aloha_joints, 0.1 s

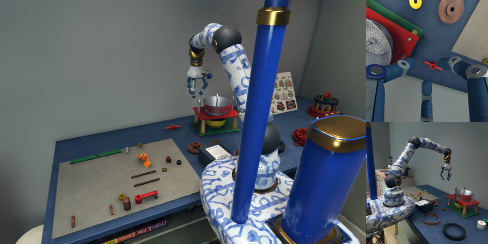R joints -18 29 -28 80 13 71 -90, 579 -8 274, 5 -2 -100, 17 99 -1, 42, tips 0 -29 146, 25 15 146, -25 14 146. Torso joints 590. Base. Camera -413 479 686, 82 -34 -47, -39 -92 0
[-0.319, 0.512, -0.483, 1.389, 0.228, 1.245, -1.577, 0.29, 0.000, -0.029, 0.146, 0.025, 0.015, 0.146, -0.025, 0.014, 0.146, 0.590, 0.000, 0.000, 0.000]

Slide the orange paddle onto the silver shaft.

[-0.461, 0.496, -0.542, 1.500, 0.260, 1.172, -1.373, 0.28, 0.000, -0.028, 0.146, 0.024, 0.014, 0.146, -0.025, 0.014, 0.146, 0.591, 0.000, 0.000, 0.000]
